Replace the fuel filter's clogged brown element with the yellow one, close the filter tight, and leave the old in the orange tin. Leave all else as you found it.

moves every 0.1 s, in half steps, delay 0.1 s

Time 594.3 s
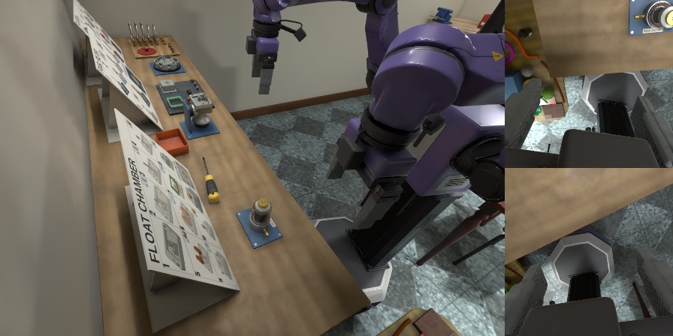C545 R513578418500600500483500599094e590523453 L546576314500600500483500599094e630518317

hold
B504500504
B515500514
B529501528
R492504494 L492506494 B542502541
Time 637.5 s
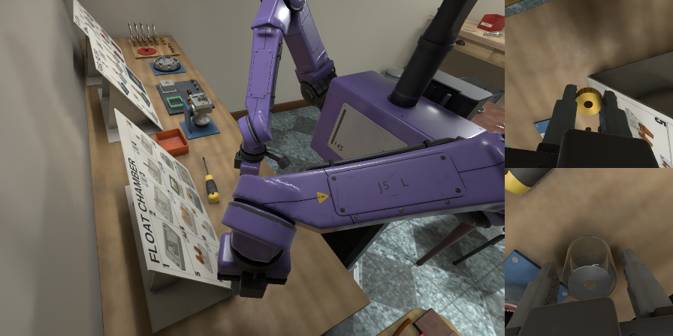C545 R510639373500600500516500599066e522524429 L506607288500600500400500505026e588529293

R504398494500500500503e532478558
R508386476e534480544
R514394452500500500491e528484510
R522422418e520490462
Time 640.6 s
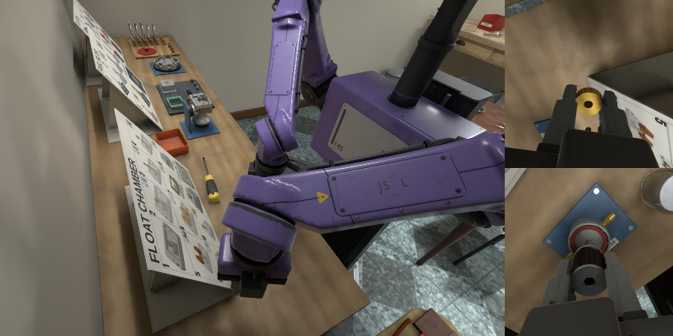C545 R518620345500600500516500599033e529522415 L507607288500600500400500505026e588529293

R456420548e500486568
R432458574e486496576
R414488590e476506580
R410500596e474512580
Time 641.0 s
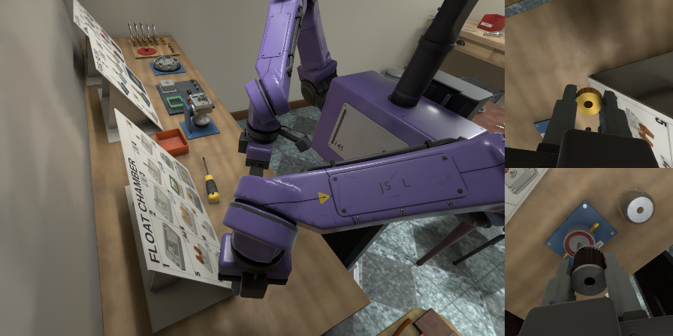C545 R510607354500600499516501599033e529519427 L507607288499600500400499505026e588529293

R410504598e476516578
R412506598e478520576
R412506596e480524572
R410510596e480526568
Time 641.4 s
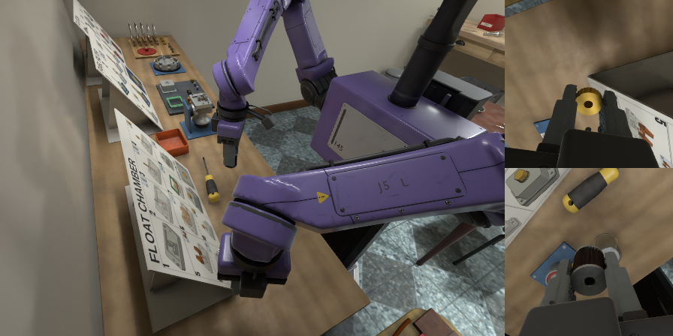C545 R494607371500600499516501599033e525522442 L507607288500600500400500505026e588529293

R410514598e480530564
R410518598e480532560
R412522596e480534556
R412528594e480538550
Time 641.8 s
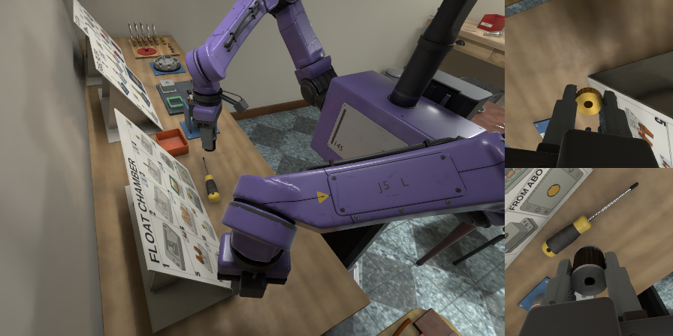C545 R478610388501600499516501599033e521527454 L506607288500600500400500505026e588529293

R414534594e480540544
R414538594e478542540
R416536590e478542536
R420536586e478540530
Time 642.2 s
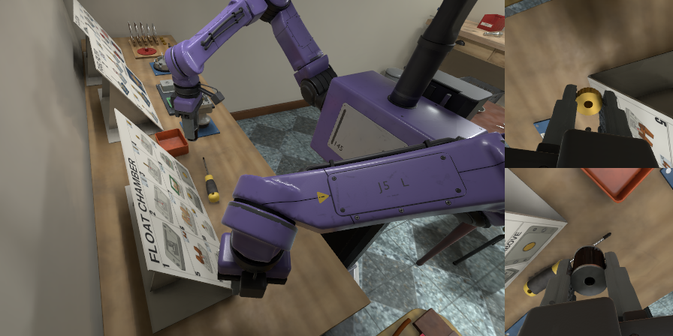C545 R463615405501600499516501599033e518534463 L506607288500600500400500505026e588529293

R430532576e482536522
R440528566e484530516
R452522552e486524512
R464516540e490518508
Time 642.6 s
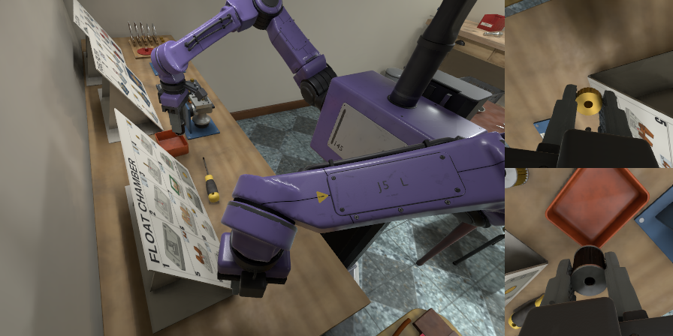C545 R451621418500600499516500599033e514541468 L506607288500600500400500505026e588529293

R480510522e494510504
R492504510
hold
hold
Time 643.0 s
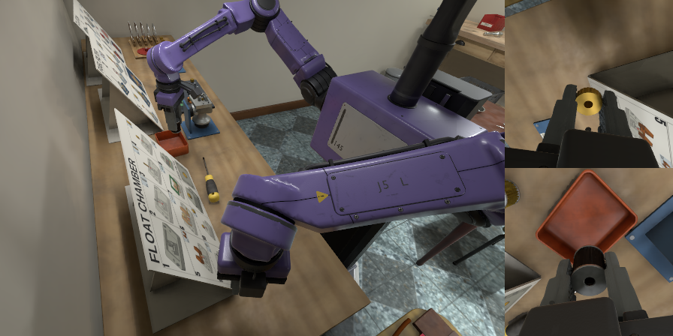C545 R448623422500600500516500599033e513543469 L506607288500600500400500505026e587529293

hold
R486516500
R474534502
R470558502
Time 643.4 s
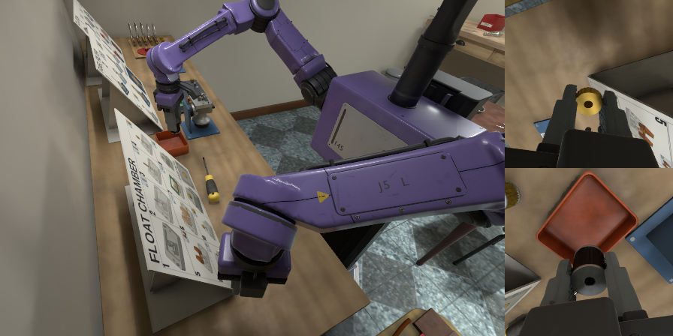C545 R446624422500600500516500599033e513544468 L507607288499600500400499505026e587529293

R474572502
R486574502e476532492
R494564502e482528498
R500548500e488522500
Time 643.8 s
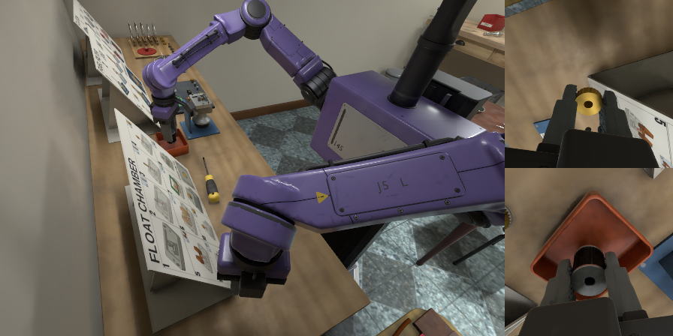C545 R442636422501600500516500599033e507548465 L506607288500600500400500505026e588529293

R502532500
R502518498
hold
hold
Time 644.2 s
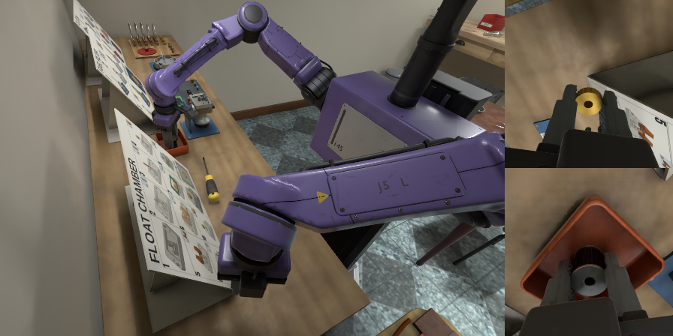C545 R442642422500600500516500599033e505551465 L507607288500600500400500505026e588529293

hold
R500500500500500500514
R500500500500500500511
hold
R500500500
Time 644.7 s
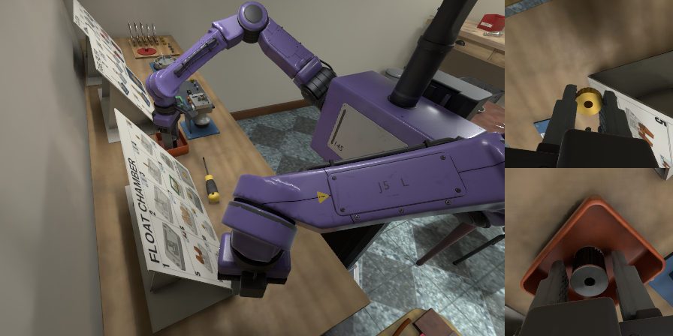C545 R442642422500600500516500599044e505551465 L506607288500600500400500505026e588529293

R500496500
R500476500
R500450500500500500504
R496416492
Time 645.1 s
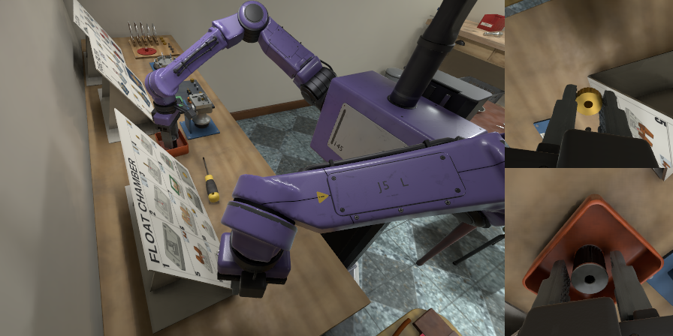C545 R442640422500600500516500599044e506551465 L506607288500600500400500505026e588529293

R490400480500500500512e512468486
R470418450e490480454
R454456424502500498504e468496422
R446494410
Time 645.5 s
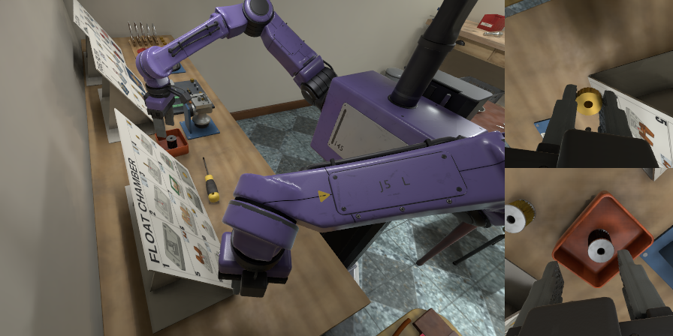C545 R439624417499600500516500599062e508546462 L507607289499600500400499505026e588529293

R450514414500500500500
R460518428
R470514446
R484508468
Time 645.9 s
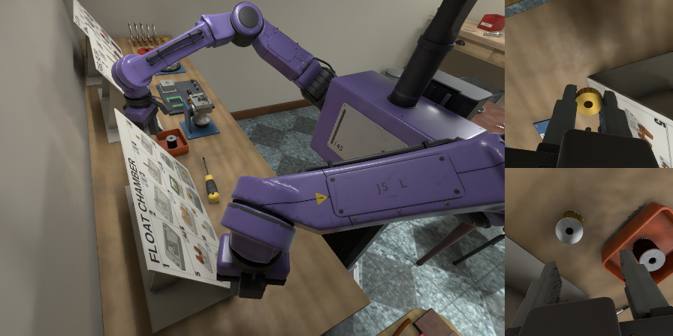C545 R430626403501600501516499599062e500548446 L506607288500600500400500505026e587529293

R492504486
hold
hold
hold
hold
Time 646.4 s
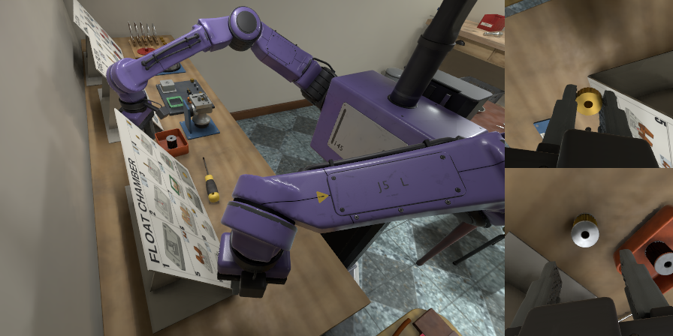C545 R429627400500600500516500599062e498550442 L507607288500600500400500505026e587529293

hold
R488512502500500500497
R478528502500500500495
R474546502
R476558502
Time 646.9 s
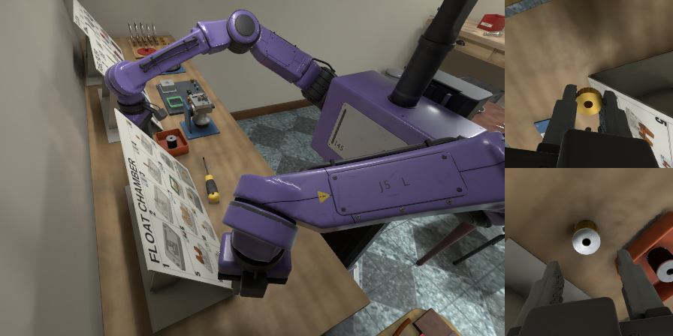C545 R427629400500600500516500599057e497552440 L507607288499600500400499505026e588529293

R484560502
R492554502
R498540502
R500530500500500500503e494518502
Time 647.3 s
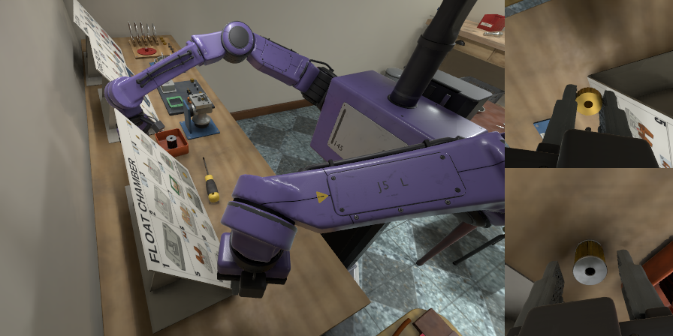C545 R424640400500600500516500599057e495558437 L506607288500600500400500505026e588529293

R500518500
R500508500500500500496
hold
hold
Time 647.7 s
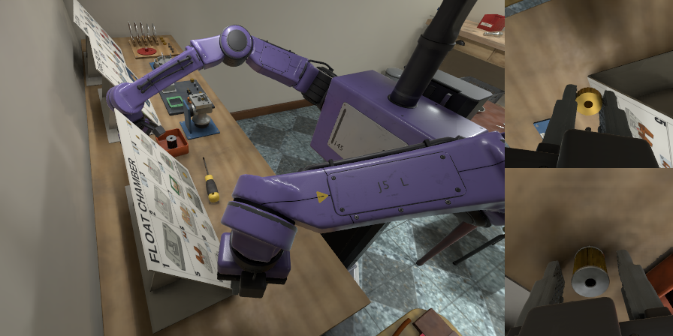C545 R424643400500600500516500599056e494560438 L506607288500600500400500505026e587529293

hold
hold
R500500500500500500472
hold
hold
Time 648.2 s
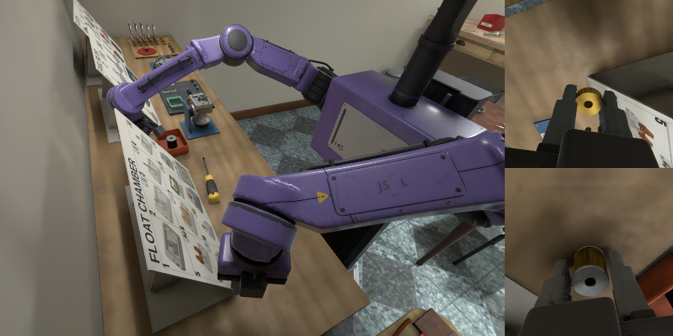C545 R424643400500600500516500599032e494560438 L506607288500600500400500505026e587529293

hold
R500496500500500500495
R500480500
R502456500
R512424504
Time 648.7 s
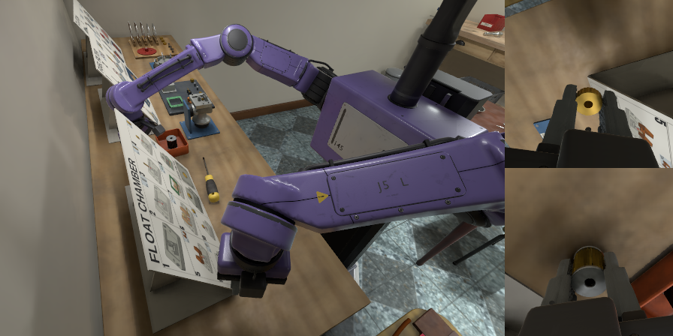C545 R424641400500600500516500599032e494560438 L506607288500600500400500505026e587529293

R524400508
R550392516
R574398524e550428568
R598414530e562432586
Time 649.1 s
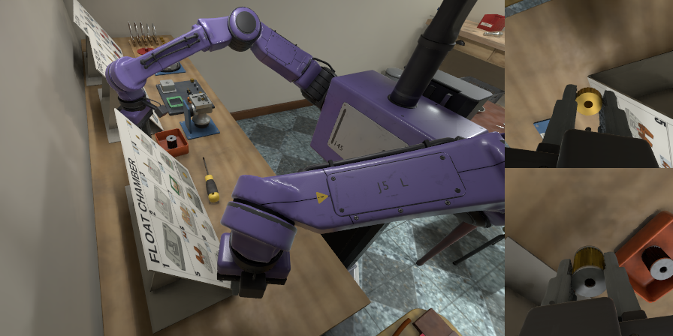C545 R429624402499600500516500599032e498550442 L506607288500600500400500505026e587529293

R610428536e568440590
R620438530e574448586
R624446519e574456576
R628454495e568460554
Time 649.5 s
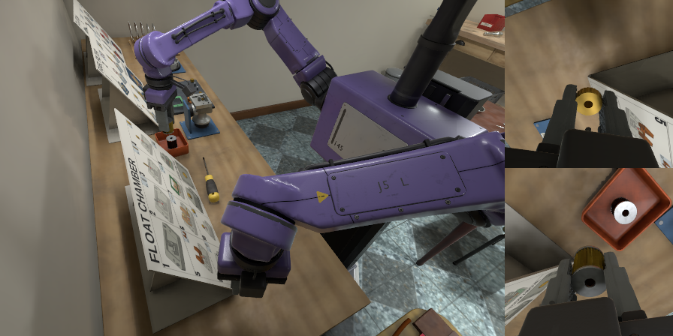C545 R449611407499600499516501599032e510539458 L506607288500600500400500505026e587529293

R626464471e560462530
R618478444e544462498
R608488422e530462474
R600498406e518462454
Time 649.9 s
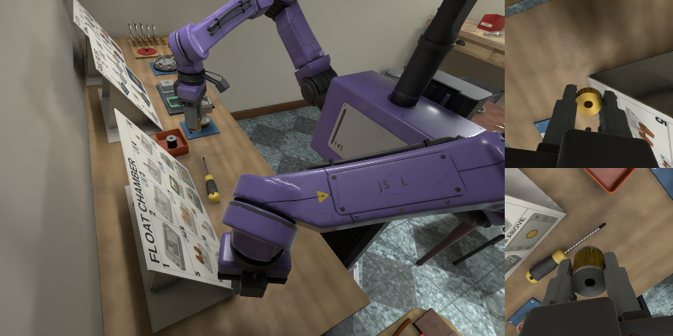C545 R470605401499600500516500599032e522532465 L507607289500600500400500505026e587529293

R594502398e510464440
R592506394e508468432
R590504392e508470426
R590506392e510474422
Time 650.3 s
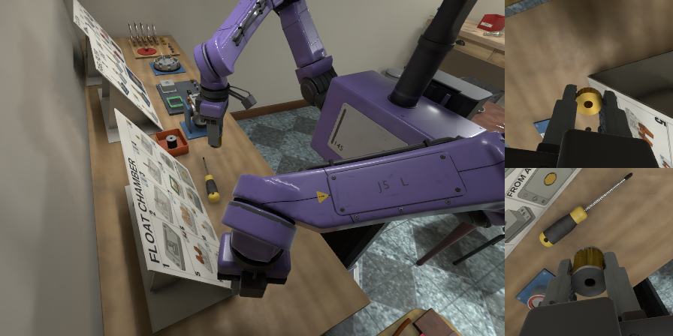C545 R486606383500600501516499599032e524525455 L506607288500600500400500505026e587529293

R590504392e512476418
R590506392e516480414
R590504394e518484412
R586506400e520490414
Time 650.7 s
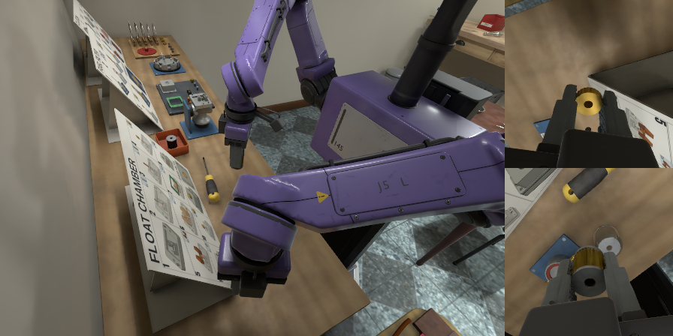C545 R502606364500600501516499599032e526521440 L507607288500600500400500505026e587529293

R580506406e520494420
R566514422e516500430
R552522438e510504442
R534532462
